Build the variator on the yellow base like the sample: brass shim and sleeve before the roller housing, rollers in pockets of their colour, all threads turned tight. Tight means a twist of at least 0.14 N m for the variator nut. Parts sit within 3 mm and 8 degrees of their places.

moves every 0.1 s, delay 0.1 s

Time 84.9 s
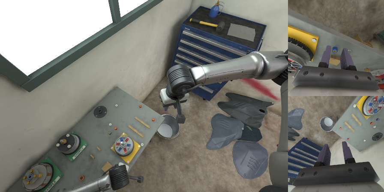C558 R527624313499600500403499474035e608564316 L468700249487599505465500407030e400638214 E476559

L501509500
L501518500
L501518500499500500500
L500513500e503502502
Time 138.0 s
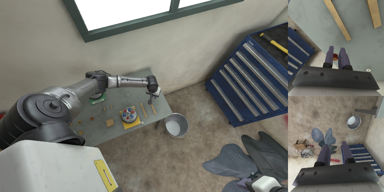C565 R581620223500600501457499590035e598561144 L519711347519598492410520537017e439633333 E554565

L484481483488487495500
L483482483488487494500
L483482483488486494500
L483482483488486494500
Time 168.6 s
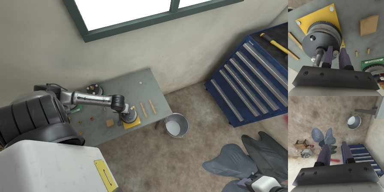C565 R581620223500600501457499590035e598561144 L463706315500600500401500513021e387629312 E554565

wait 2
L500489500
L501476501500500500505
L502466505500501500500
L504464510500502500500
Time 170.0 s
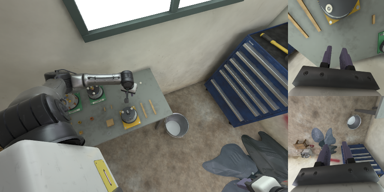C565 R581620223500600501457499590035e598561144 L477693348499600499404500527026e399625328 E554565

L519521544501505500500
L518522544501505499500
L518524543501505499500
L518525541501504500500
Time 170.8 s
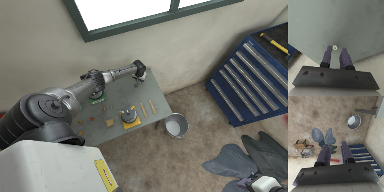C565 R581620223500600501457500590035e598561144 L492713383500600499408501539026e436633333 E554565

L501508504
hold
hold
L499510501501500501500
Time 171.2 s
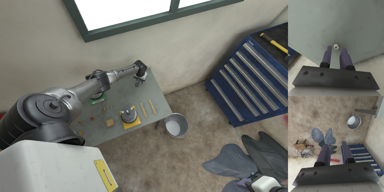C565 R581620223500600501457499590035e598561144 L493716385500600499409500541026e442634333 E554565

L500518501
L501518499501500500500
L500513500
L499507500
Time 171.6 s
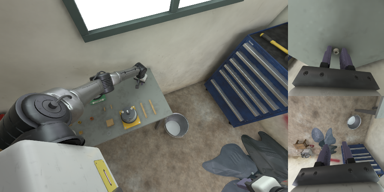C565 R581620223500600501457500590035e598561144 L493723385499600500409499541026e447635332 E554565

hold
L500500500
L499500500500500500486
L500500500
hold
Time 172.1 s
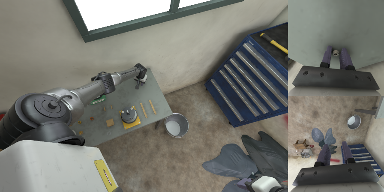C565 R581620223500600501457499590035e598561144 L493724385500600501409499541026e449635331 E554565

hold
hold
hold
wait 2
L499489495500503500500
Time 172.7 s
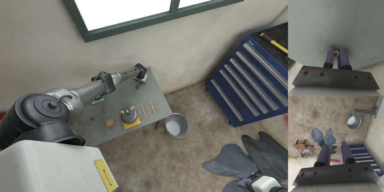C565 R581620223500600501457499590035e598561144 L493724385500600501409499541015e449635331 E554565

L497477488500505500500
L494469478500507500500
L494465470499509500500
L493463464499510500500e452487504
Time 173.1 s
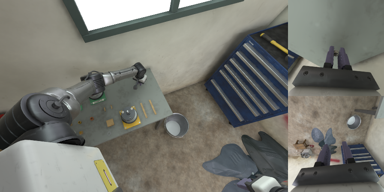C565 R581620223500600501457499590035e598561144 L492713378500600501412499548015e435635332 E554565

L492462461499510500500
L491462459499511500500
L491463458499511500500
L491466457500511500500
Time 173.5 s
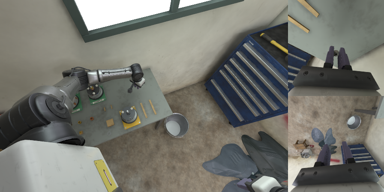C565 R581620223500600501457499590035e598561144 L488696361500600501421499562015e416628333 E554565

L491467456500511500500
L491469454499511500500
L490472453499512500500
L489477451499513500500
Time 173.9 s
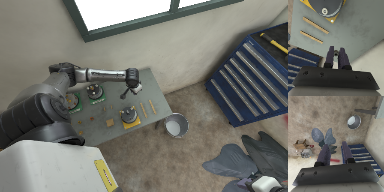C565 R581620223500600501457499590035e598561144 L484682341500600501433499574015e405621335 E554565

L489481448499513500500
L490491448500513500500
L490504449500514500500
L491521456499512500500
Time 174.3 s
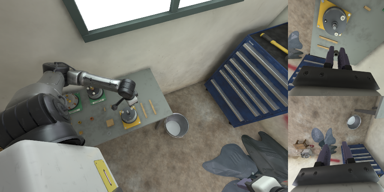C565 R581620223500600501457499590035e598561144 L479676319501600502449499586015e399618334 E554565

L493536466499510500500
L496543478500507500500
L497544488500504500500
L498536495500502500500
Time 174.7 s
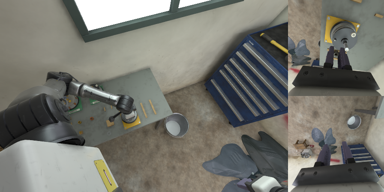C565 R581620223500600501457500590035e598560144 L476692306501600501461500592015e399626326 E554565

L499525498
L500513499500501500500
L500504500
hold
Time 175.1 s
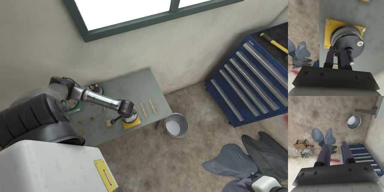C565 R581620223500600501457500590035e598561144 L476702305501600501462500593015e400630322 E554565

hold
L500501500
L500503500
L500504499
L500504499
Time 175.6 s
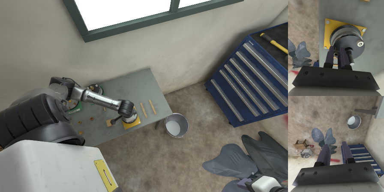C565 R581620223500600501457499590035e598561144 L476702305501600501462500593015e400631322 E554565

L500505500
L500506500
L500505500
L500503500
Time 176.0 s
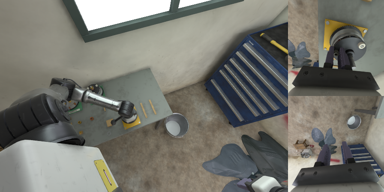C565 R581620223500600501457499590035e598561144 L476705305501600501462500593015e400631321 E554565

L500503500
hold
L500501500
hold
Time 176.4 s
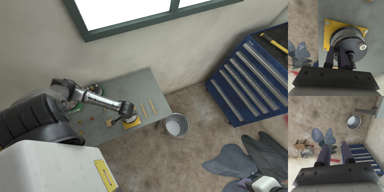C565 R581620223500600501457499590035e598561144 L476706305501600501462500593015e400632321 E554565

hold
L500500500500500501510
L500500500500500501506
hold
hold
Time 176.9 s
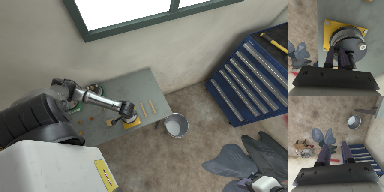C565 R581620223500600501457499590035e598561144 L476706305500600501462499593018e401632321 E554565

hold
hold
hold
hold
L500488500
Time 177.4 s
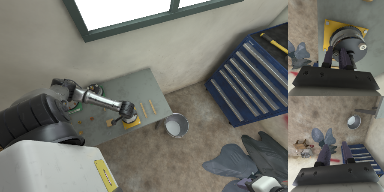C565 R581620223500600501457499590035e598561144 L476706305500600501462499593021e401632321 E554565

L500475500
L500465501
L500462500
L500469500
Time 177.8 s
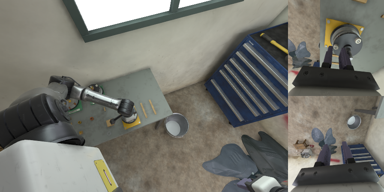C565 R581620223500600501457499590035e598561144 L476696305500600501462499593021e399629324 E554565

L500480500
L501491500
hold
L500500500
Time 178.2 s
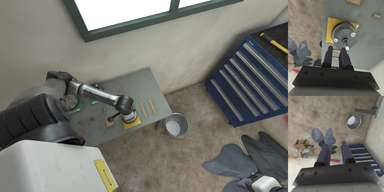C565 R581620223500600501457499590035e598561144 L476686305500600501463499593021e399625327 E554565

hold
R501500500 L500500500 B500499501
B499495510
B497488527
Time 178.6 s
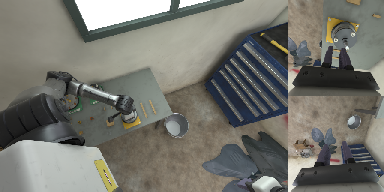C565 R581620224500600501456499590035e598561144 L476686305500600501462499593021e399625327 E554565

B495479545
B493474556
B491473560
B490475555
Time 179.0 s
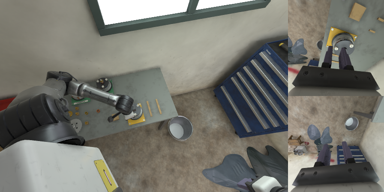C565 R582621225500600501454500589035e599562145 L474687303500600500459500591021e398626325 E554565

B491481543
B495489527
hold
hold
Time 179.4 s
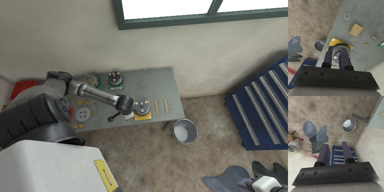C565 R584618222500600500456500590035e601558143 L478684302500600500461499592021e401623324 E554565

hold
hold
R500500500
hold
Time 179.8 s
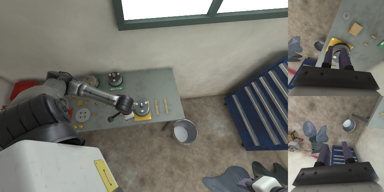C565 R584618221500600501456499590035e601558142 L478684302500600501462499592021e400623324 E554565

hold
hold
L496502503500496500514
L490505507500492500500
L481509513500487500500
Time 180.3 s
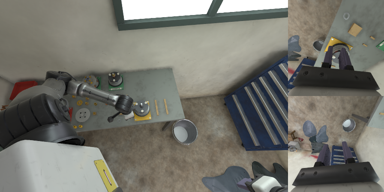C565 R584618221500600501456499590035e601559142 L477685303500600501458499591021e400623324 E554565

L474513518500484500500
L470515520500483500500
L469515521500482500500
L469516521500482500500
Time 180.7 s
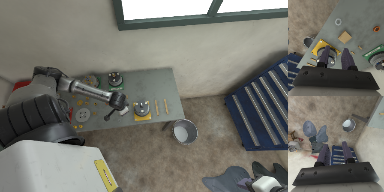C565 R584618221500600501456499590035e601558142 L465691311500600500437499578035e392616324 E554565

L469516521500483500500
L469516521500483500500
L469517522500483500500
L469518522500483500500
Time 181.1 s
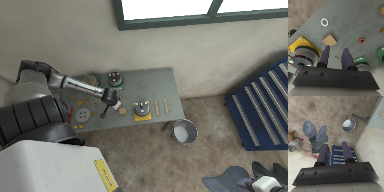C565 R584618221500600501456499590035e601559142 L452698321499600500419500558035e385607325 E554565

L469518521500482500500
L469519521500482500500
L470519520500483500500
L473519518500484500500
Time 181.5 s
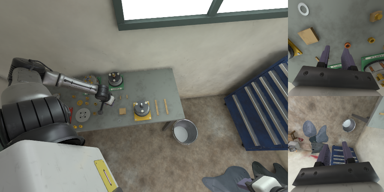C565 R584618221500600501456499590035e601559142 L438706330500600500406500534035e381602324 E554565

L477518515500485500500
L486514511500489501500
L493510505500494501500
L498506501
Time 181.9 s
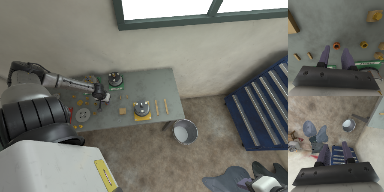C565 R584618221500600501456499590035e601558142 L430713336499600499401499516035e380604321 E554565

L499502500501499500500
hold
hold
L500509500500501499500
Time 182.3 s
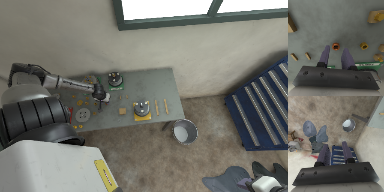C565 R584618221500600501456499590035e601559142 L429714336499600500401499514035e380605320 E554565

L500518500
L501518499
L501513500
hold
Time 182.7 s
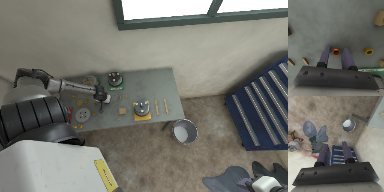C565 R584618221500600501456500590035e601558142 L429721336500600500401500515035e381610318 E554565

L500502500
L500500500
L500500500500500500485
hold
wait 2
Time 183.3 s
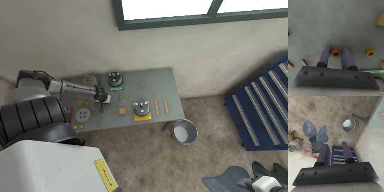C565 R584618221500600501456499590035e601559142 L429722336500600500401500515035e382612317 E554565

hold
hold
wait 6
L499500500
hold
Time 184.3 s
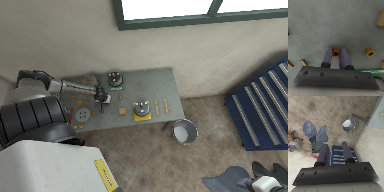C565 R584618221500600501456499590035e601559142 L429722336500600500401500515023e382612317 E554565

hold
hold
L503490500500498500500
L508479499500496500500
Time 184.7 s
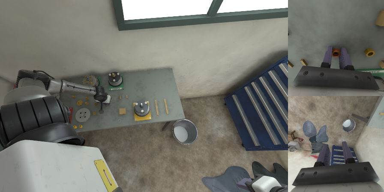C565 R584618221500600501456499590035e601559142 L429721336500600500401500514023e381612317 E554565

L519470498500493500500
L530467495500489500500
L538468493500487500500
L541471492500487500500
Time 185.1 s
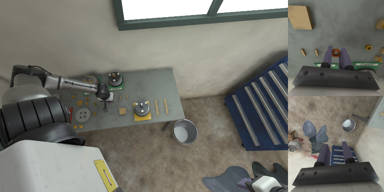C565 R584618221500600501456499590035e601559142 L439708334500600500400500501023e380607319 E554565

L543473492500487500500
L544475492499487500500
L545477492499487500500
L545479492500486500500
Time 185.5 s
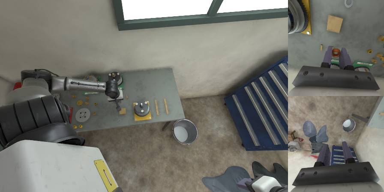C565 R584618221500600501456500590035e601558142 L458696331500600500402500481023e384613319 E554565

L546481492500486499500
L546483492500486499500e532529497
L547485491500486500500e537530497
L547488492500486500500
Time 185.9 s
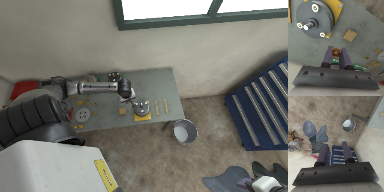C565 R584618221500600501456500590035e601559142 L478688328500600500408500461023e396626317 E554565

L544496492500486500500
L537503493500487500500
L523508495500491500500
L510510498500495500500
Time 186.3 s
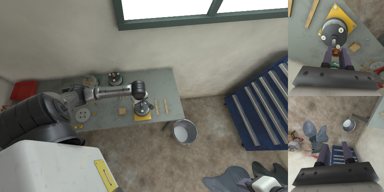C565 R584618221500600501456500590035e601558142 L496687324500600500418500443023e413639314 E554565

L502507500
hold
hold
hold
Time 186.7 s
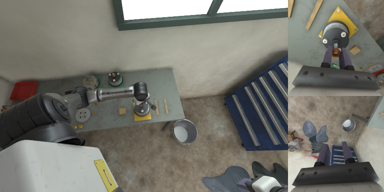C565 R584618221500600501456499590035e601559142 L497690324500600500420500441023e416641312 E554565

L500503500
L501507500
L501512499
L501515500
L500516500
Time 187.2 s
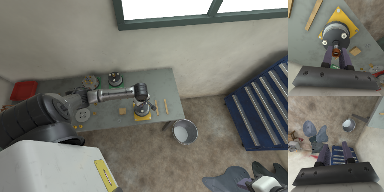C565 R584618221500600501456499590035e601558142 L498692324500600500419500441023e417642311 E554565

L500515500
L500513499
L500510500
L500506500
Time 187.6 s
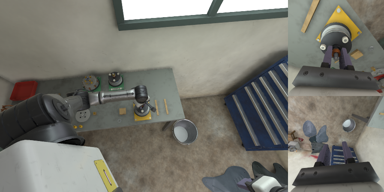C565 R584618221500600501456499590035e601559142 L498699324500600500420500441023e418643309 E554565

hold
hold
hold
L500500500500500500509
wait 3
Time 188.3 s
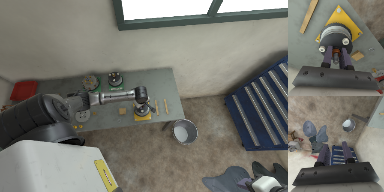C565 R584618221500600501456499590035e601558142 L498701324500600500419500441023e418643309 E554565

hold
hold
hold
hold
L500489500500500500507
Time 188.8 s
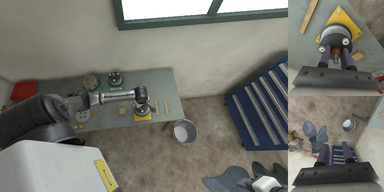C565 R584618221500600501456499590035e601558142 L498701324500600500419500441032e418643309 E554565

L499477500
L495470498500501500500e491491510
L489469494500503500500
L478479489500504500500
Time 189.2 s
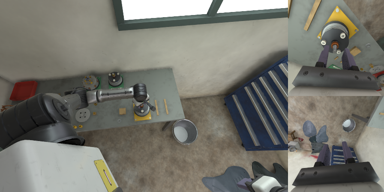C565 R584618221500600501456499590035e601559142 L496690323500600500419500442039e416641311 E554565

L469493484500505500500
L462509480500506501500
L460519480500507500500
L461525480500507500500
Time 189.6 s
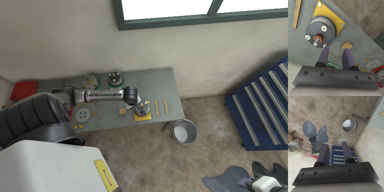C565 R584618221500600501456499590035e601559142 L482689316500600500414500449039e403636311 E554565

L462528481500506500500e471485491
L465531482500506500500
L466533483500506500500
L470533484500505500500
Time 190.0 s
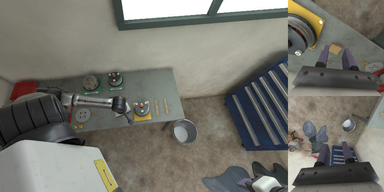C565 R584618222500600501456499590035e601558142 L466702308500600500410500457039e390629306 E554565

L475530487500504500500
L484523492500503500500
L492515496500502500500
L497507498
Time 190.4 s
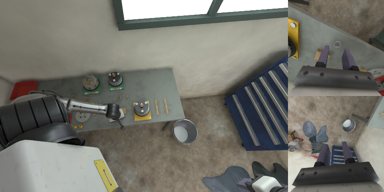C565 R584618221500600501456499590035e601558142 L456714303500600500407501463039e385628301 E554565

L499502499
hold
hold
L501505500
L501511499
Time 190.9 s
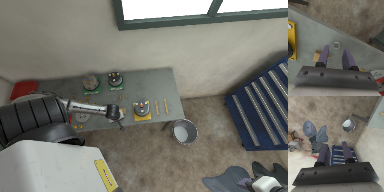C565 R584618221500600501456499590035e601558142 L456715303500600500407501463039e384629300 E554565

L501514498499501501500
L501514499
L501511501500500500500
L499507500
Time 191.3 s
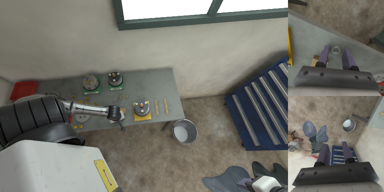C565 R584618221500600501456499590035e601558142 L456721302500600499407499464039e387632299 E554565

L499503500
hold
L500501500500500500484
hold
hold
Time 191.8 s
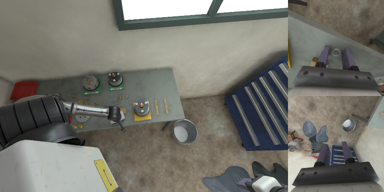C565 R584618221500600501456499590035e601558142 L456722302500600500407500463039e387632298 E554565

hold
hold
hold
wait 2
L500491500500499500500
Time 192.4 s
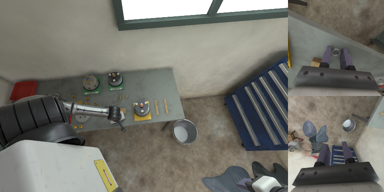C565 R584618221500600501456499590035e601558142 L456722302500600500407500463027e387632298 E554565

L502479501500498500500e495491509
L507467505500496500500
L514459508500494500500
L521458510500493500500
